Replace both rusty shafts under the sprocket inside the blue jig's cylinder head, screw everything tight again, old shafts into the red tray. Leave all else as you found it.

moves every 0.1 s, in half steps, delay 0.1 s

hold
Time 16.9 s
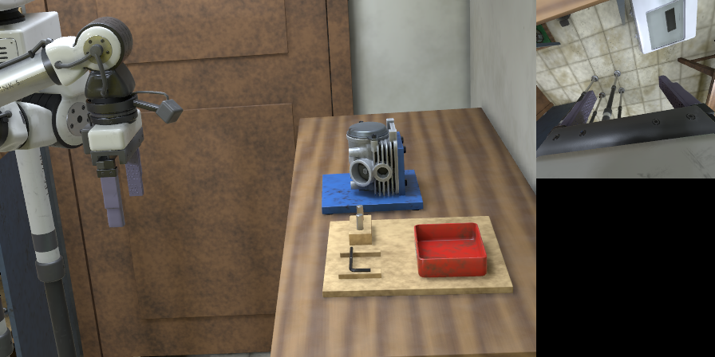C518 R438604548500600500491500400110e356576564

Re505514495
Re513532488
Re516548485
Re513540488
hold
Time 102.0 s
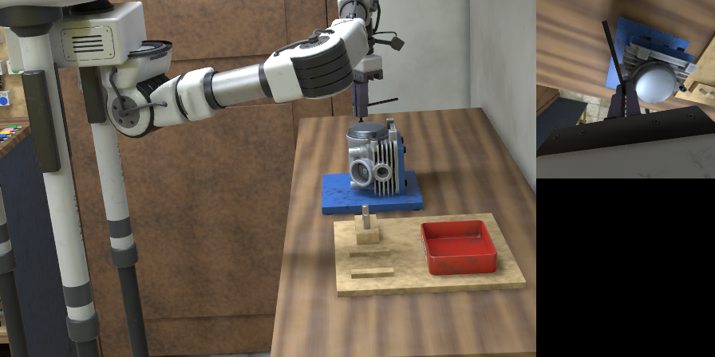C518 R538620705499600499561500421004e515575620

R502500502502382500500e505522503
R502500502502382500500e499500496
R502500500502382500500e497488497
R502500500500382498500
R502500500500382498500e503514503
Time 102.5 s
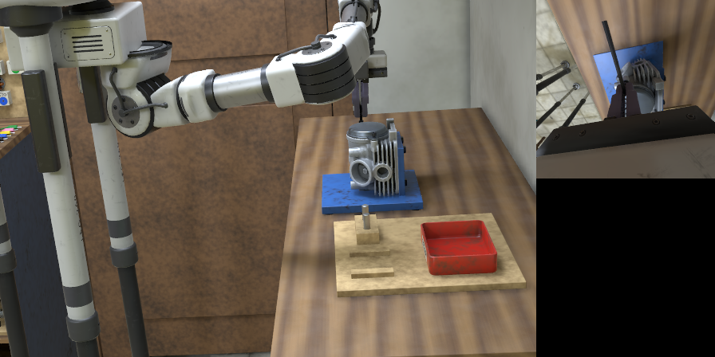C518 R538620705499600500600501508004e515576620

R502500502500382500500e498488500
R502500502502384500500e497486497
R500500500502384500500
R500500500502382500500e502512500
R500500500500382500500e497486497
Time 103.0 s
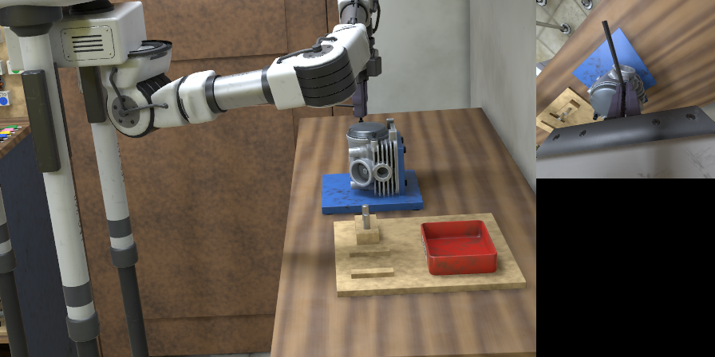C518 R538620705499600500528501596004e516578620

R500500500500382500500e497486497
R500500500500382500500
R502500500500382500500e504520501
R500500500502390500500
R500494500502432500500
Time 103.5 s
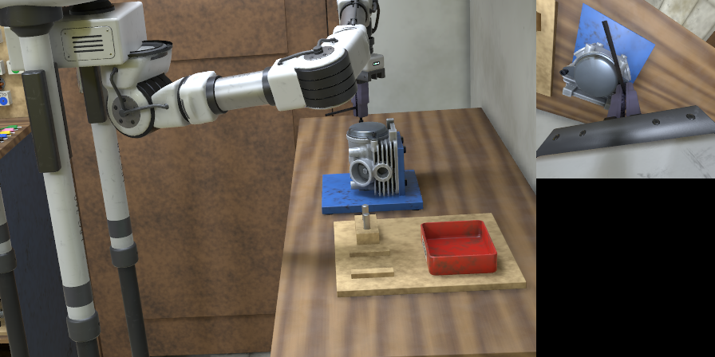C518 R538620705500600500428500570004e516580620

R500488500500484500500e498482502
R500490500500544500500e490446500
R500496500500592500500e487446495
R500500500500614500500
R500500502500618500500e492468500
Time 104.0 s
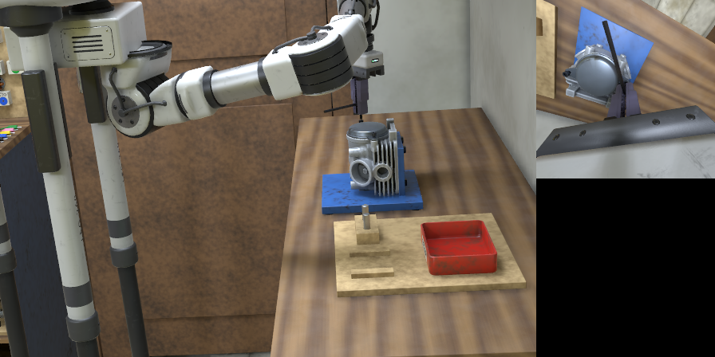C518 R538619705500600500467500595004e514571620

R500500502500618500500
R500498500500616500500
R500500500500616500500
R502500500500618500500
R500500500500618500500e491470504
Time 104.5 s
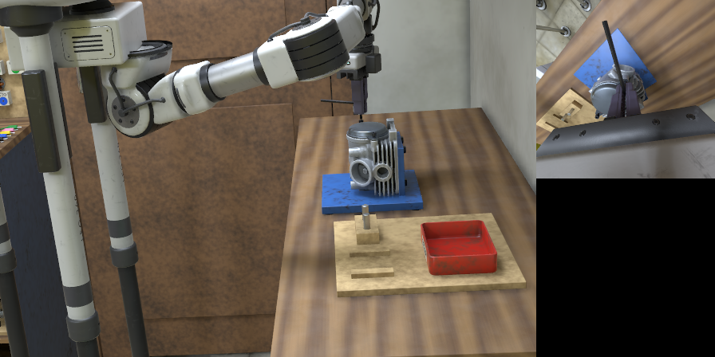C518 R538619705500600500569500572004e512565620

R500500500500618500500e495482503
R500500500498618500500e500496502
R502500500500618500500
R502500500500618500500e500502500
R500500500500618500500
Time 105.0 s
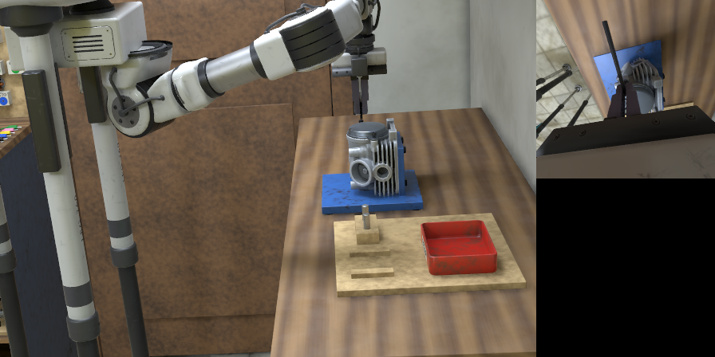C518 R539619705500600500598500481004e511562620

R500500500500616500500e502506498
R500500498500616500500
R498500500500618500500
R498500500498618500500e496490501
R500500500498618500500e504514499
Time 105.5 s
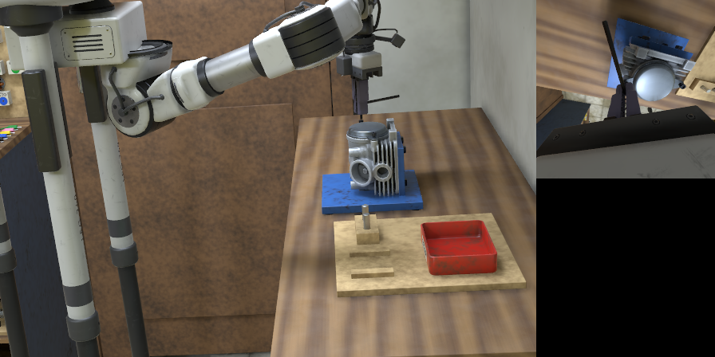C518 R538619705499600499517500401004e511561620

R502500500500618498500
R500500500500618498500e501506496
R498500500500618500500
R500500500500618500500
R500500498500610500500e496488501
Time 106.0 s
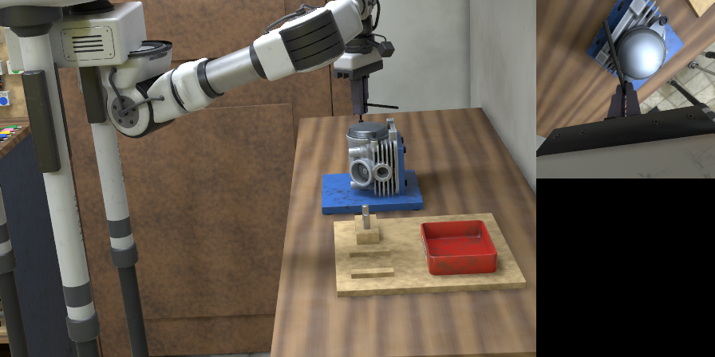C518 R538619705499600500427499432004e511562620

R498502498500568500500e502508498
R500504500500524500500e507520497
R500508500
R500508500
R500506500
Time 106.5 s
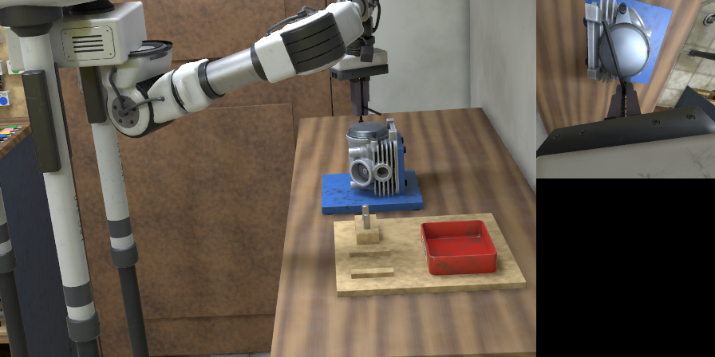C518 R538620704499600500405499467004e512563620

hold
hold
R500502500500452500500
R502502500500402500500
R502500500500384500500e510532500
R502500500500382500500
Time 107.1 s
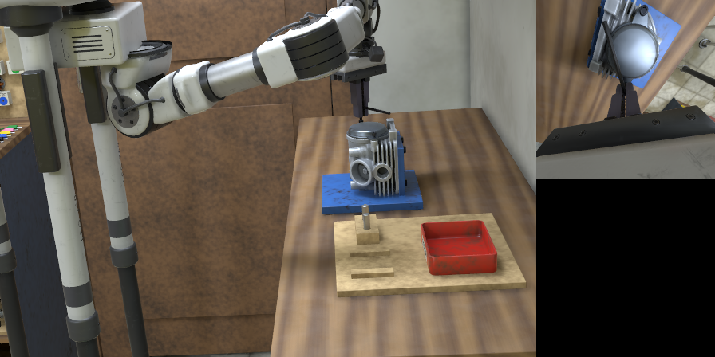C518 R538620705500600499423499437004e513567619

R502500500500382500500e507528497
R502500500502382500500
R502500500500382500500e506524501
R502500500500382500500
R502500500500382500500e505522503
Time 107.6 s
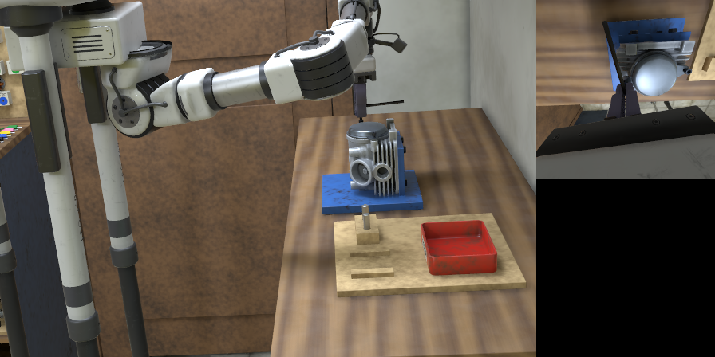C518 R538620705500600500532500405004e515576620

R502500500500382500500e503510503
R502500502500382500500e498488500
R502500502500382500500e498490500
R502500500502382500500
R502500500502382500500e499502496
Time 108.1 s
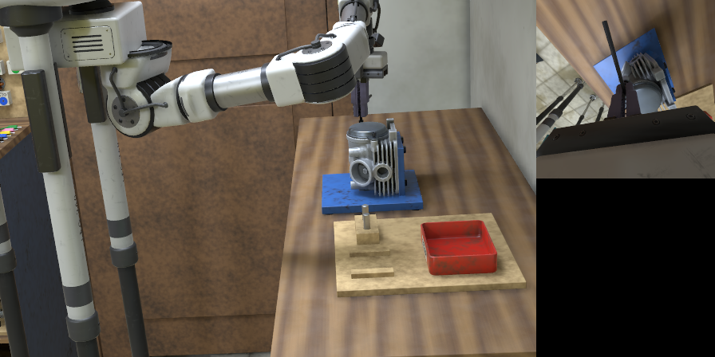C518 R538620705499600499599501486004e516578620

R502500502502384498500e497486497
R502500502500384498500
R500500500500382500500e503514503
R500500500502382500500e497490497
R500500500502382500500e497488497
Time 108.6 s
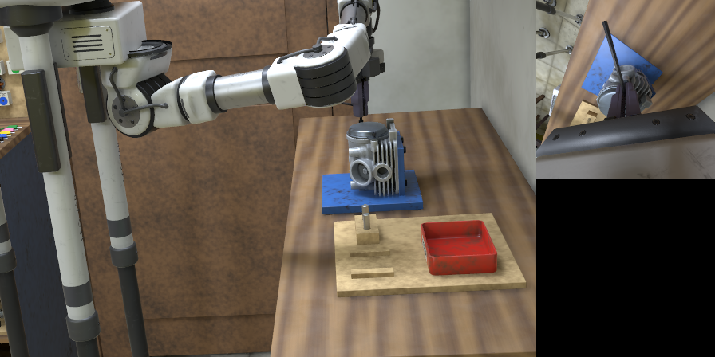C518 R538620705499600499557501582004e515577620

R500500500500382500500e502504502
R500500500500382500500e503512503
R500500500500382500500e498490500
R500500500500382500500e498492500
R500500500500390500500e500508498
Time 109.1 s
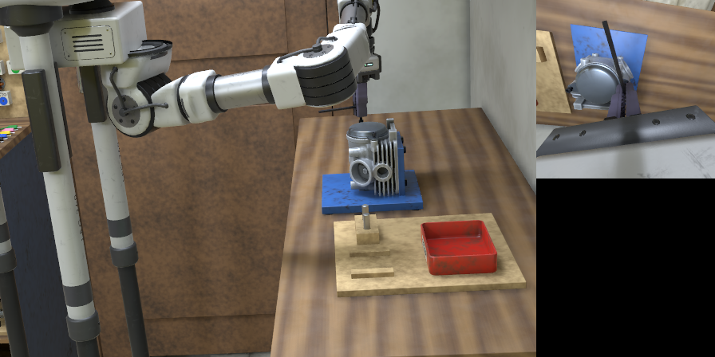C518 R538620705500600499453501588004e515576620

R500494500502432502500
R500488500500484500500
R500490500500544500500e498484502
R500496500500592500500e495478497
R500500500500614500500
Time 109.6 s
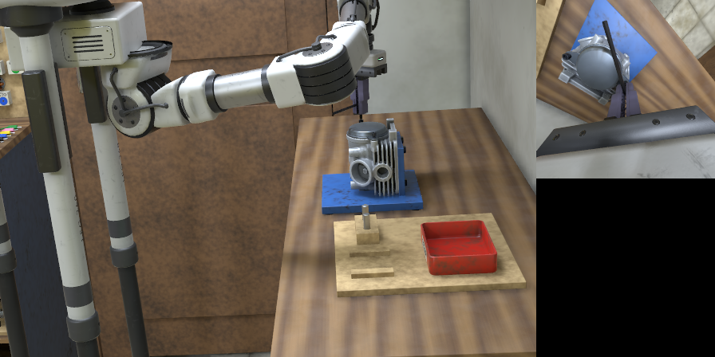C518 R538618705500600500431500572004e515576620

R500500500500616500500e492470498
R500500502500618500500
R500500502500618500500e492470500
R500500500498618500500
R500498500498618500500
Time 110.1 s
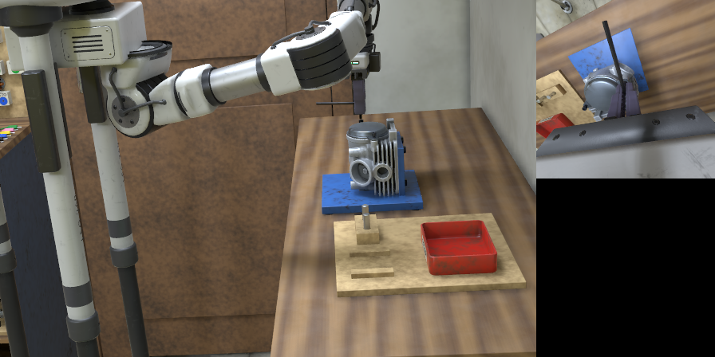C518 R538619705500600500542500591004e513567620

R500500500500616500500
R502500500500616498500
R502500500500618500500e490470500
R500500500500618500500e498490502
R500500500500618500500
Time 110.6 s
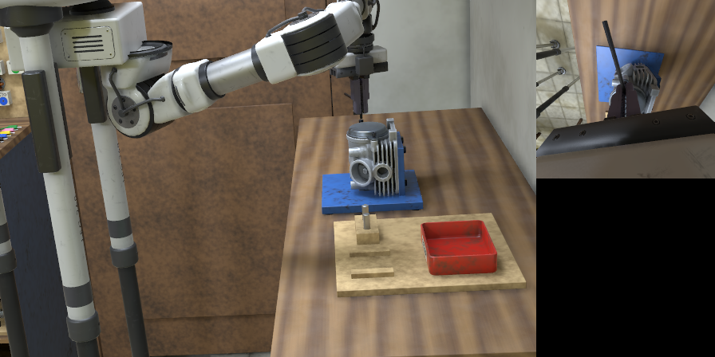C518 R538619705500600500599500515004e512562620

R500500500500618500500
R500500500500618500500e500502500
R500500500500618500500
R500500500500618500500e502508498
R500498498498618500500
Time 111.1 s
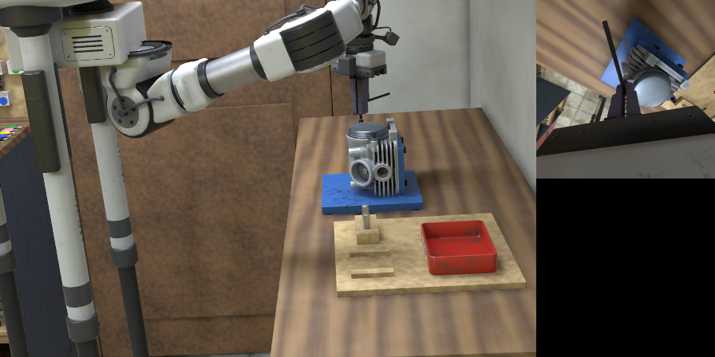C518 R538619705499600500558500418004e511562620

R500500500500616500500e498492502
R500500500500616498500e498496500
R498500498500618498500e503512497
R498500498500618500500
R500500500500618500500e502506500
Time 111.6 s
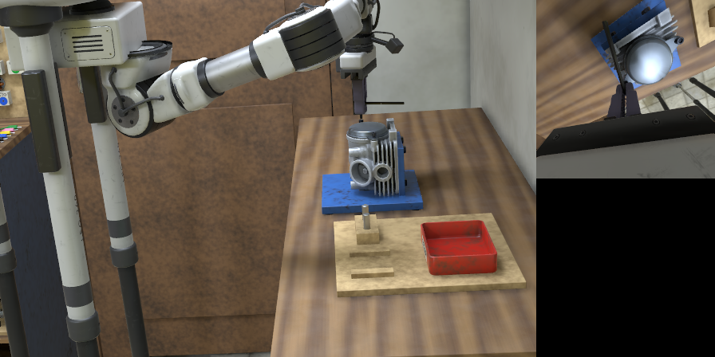C518 R538619704500600500444500417004e511562620

R500500502500610500500
R500502502500568500500
R500504500500524500500
R500508500500504500500
R500510498
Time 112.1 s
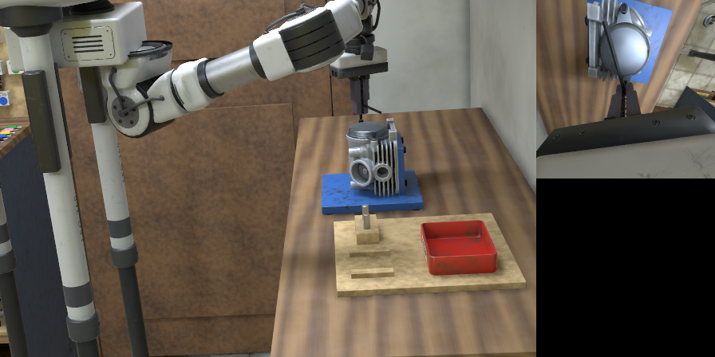C518 R538619705499600500406499467004e511562620

hold
hold
hold
R500502500500452500500
R502502500500402500500
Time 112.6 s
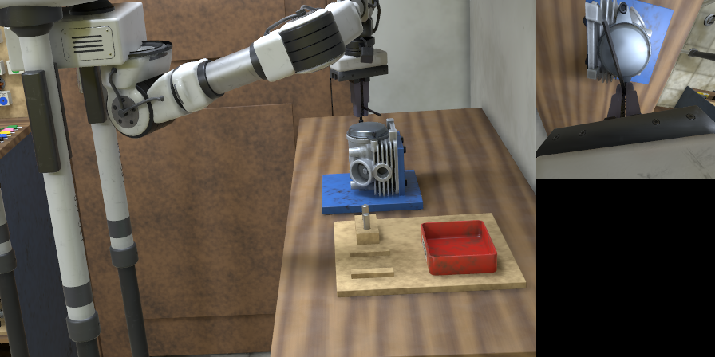C518 R538620704499600500406499467004e511563619

R502500500500384500500e510530500
R502500500500382500500
R502500500500382500500e508528500
R502500500500382500500
R502500500500382500500e507526504
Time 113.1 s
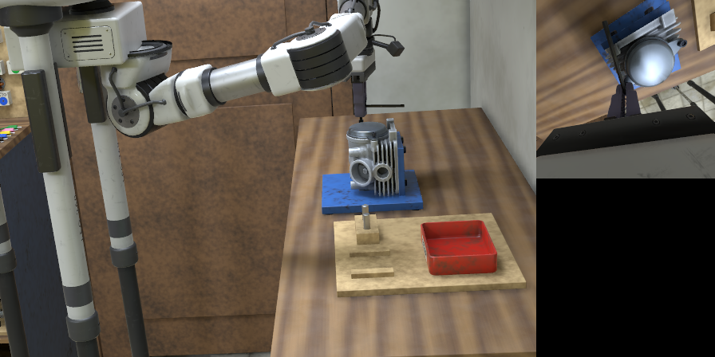C518 R538620705499600499489499401004e514572620

R502500500500382500500
R502500500502384500500e505522503
R502500500502384500500
R502500502500382500500e498494498
R502500502500382498500e498484502
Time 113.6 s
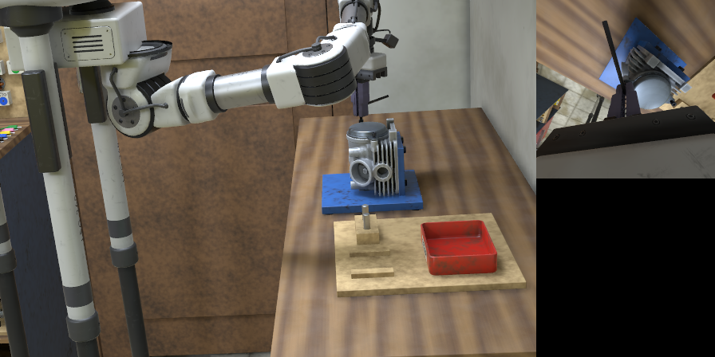C518 R538620705499600500584501445004e516577620

R502500500500382498500
R502500500502382500500e502510500
R502500500502382500500e497488497
R502500502500384500500e498490500
R502500500500384500500
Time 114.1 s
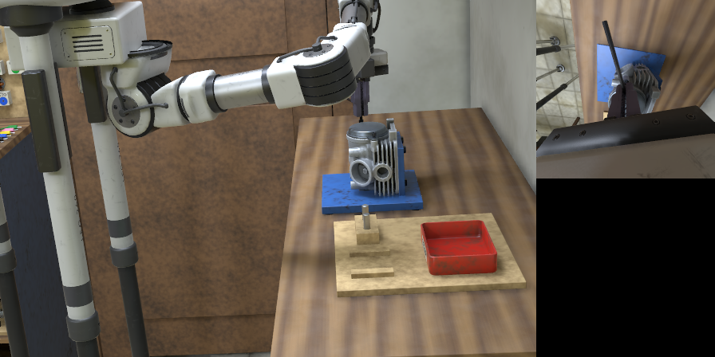C518 R538620705499600500587501550004e515576620

R500500500502382500500e498498498
R500500500502382500500e495484495
R500500500500382498500
R500500500500382500500e504518501
R500500500500382500500e498490500
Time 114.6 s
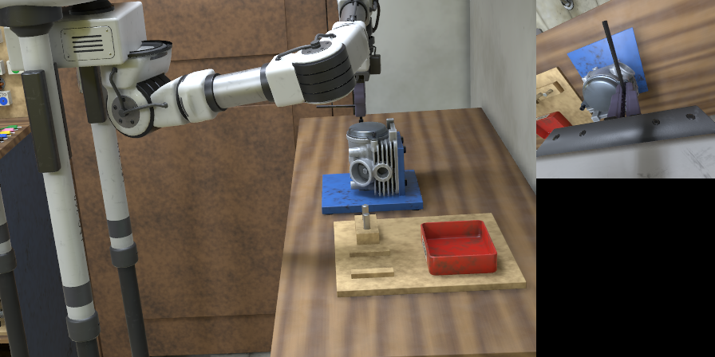C518 R538620705500600499506501600004e515577620

R500500500500384500500e497486497
R502500500500392500500e500502500
R502494500500430502500
R500488500500482500500
R500490500500546498500e497484497
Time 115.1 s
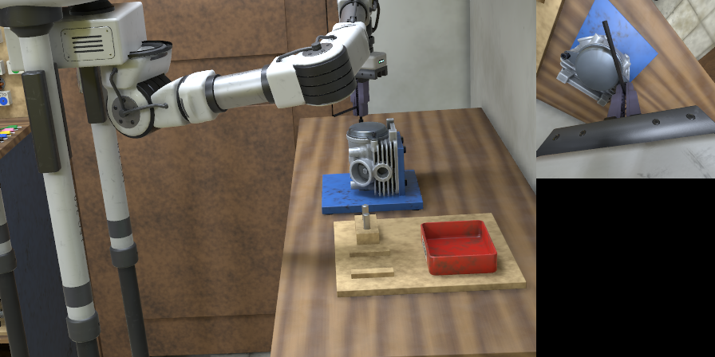C518 R538620705499600499422500563004e516577620

R500496500500594500500e495476497
R500500500500614500500
R500500500500616500500e492474498
R500500502500616500500
R500498502500618500500e492468500
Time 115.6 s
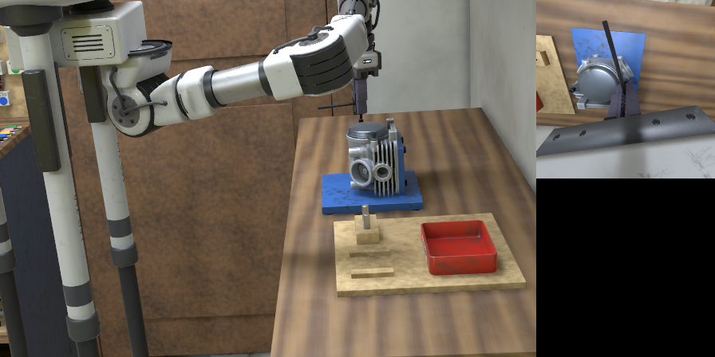C518 R538618705499600500500500600004e514570620

R500500502500618500500
R500500500500618500500
R500500500500618500500
R500500500498618500500
R500500500498616500500e491474502
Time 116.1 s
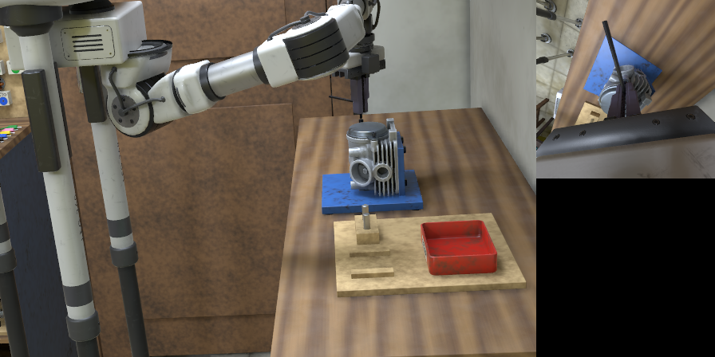C518 R538618705499600500589501545004e512564620

R502500500500616498500e496492499
R502498500500618498500
R500500500500618500500e500500500
R500500500500618500500
R500500500500618500500e498498498
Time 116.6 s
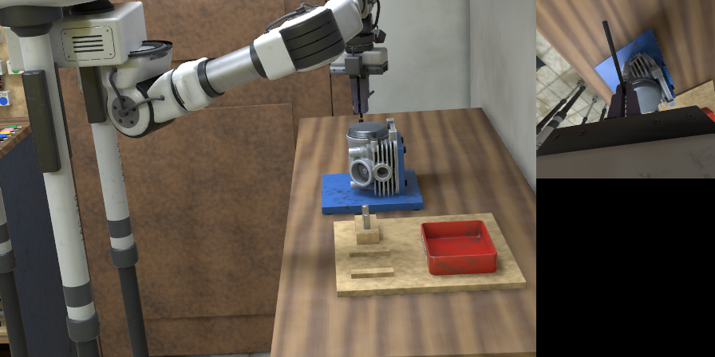C518 R538618705500600499581500441004e511561620

R500500498500618500500e502508498
R500500498500618500500
R500500500500618500500e496492499
R498500500500616498500e502510498
R498500500500616498500
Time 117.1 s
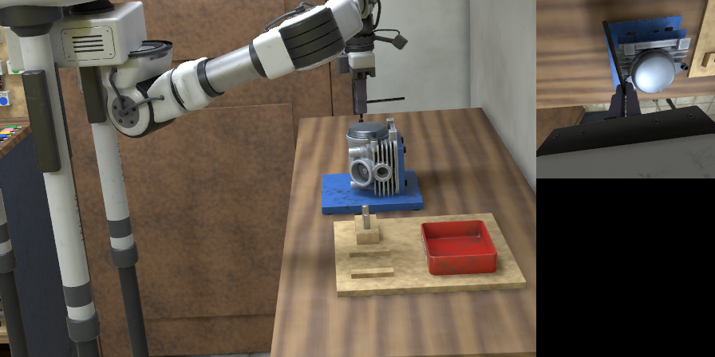C518 R539618705499600500495500400004e511561620

R500500500500618500500e498494500
R500500500500618500500e502502500
R500500500500610500500
R500502500500570500500
R500504500
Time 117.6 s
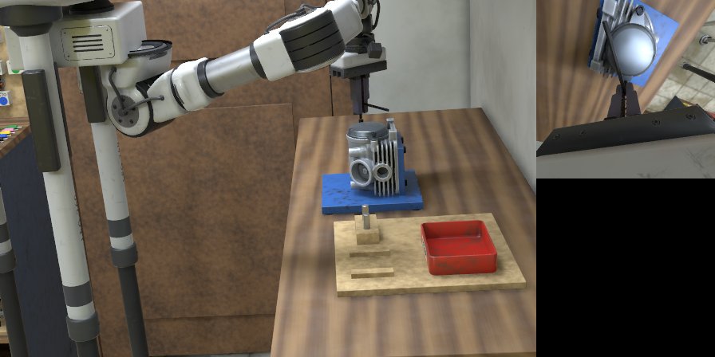C518 R538618705499600500407499463004e511561620

R500508500
R500510500
R500506500500500500500
hold
hold
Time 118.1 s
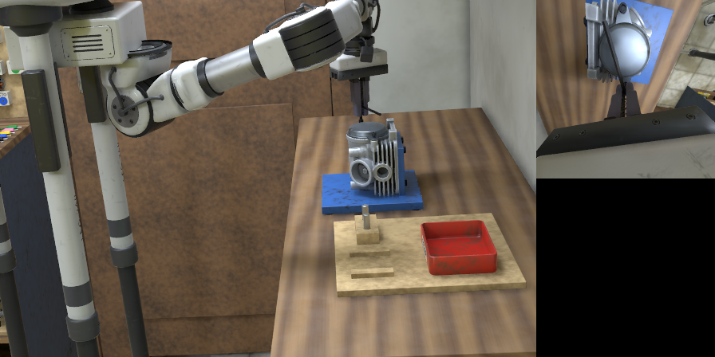C518 R538620705499600500405499467004e511562620

R500502500500452500500
R502502500500404500500e509528498
R502502500500386500500
R502502500500386500500e510532500
R502500500500386500500
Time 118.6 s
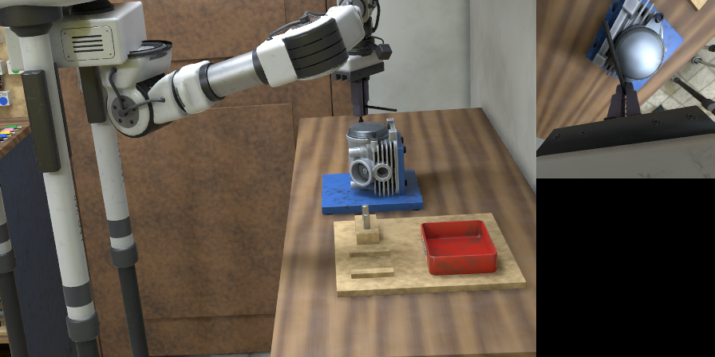C518 R538620705500600499446499416004e513568620

R502500500502384500500e508528502
R502500500502384500500
R502500502500386500500e507524504
R502500502500386500500
R502500502500386500500e505522503
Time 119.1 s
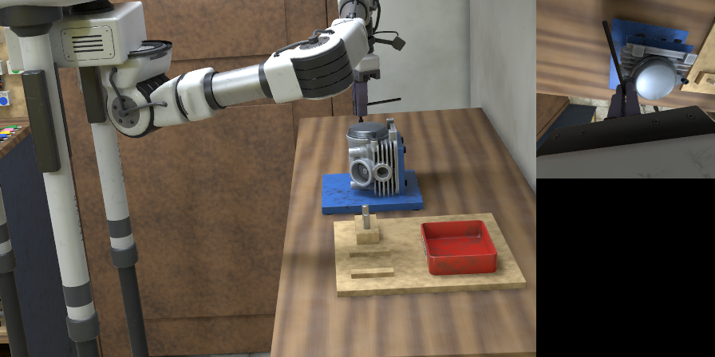C518 R538620705499600499548500412004e515576620

R502500502502386500500e500502500
R502500502502386500500e497488497
R502500502502386498500e500500500
R502500502500384498500
R502500502500384500500e500498500
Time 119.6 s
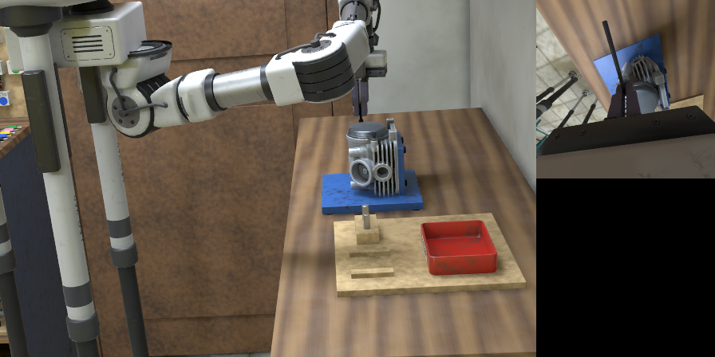C518 R538620705499600499600501500004e516577620

R502500502502386500500e496482499
R502500502502386500500
R502500500502384500500e502516498
R500500502502384500500e497490497
R500500500502386498500e496484499
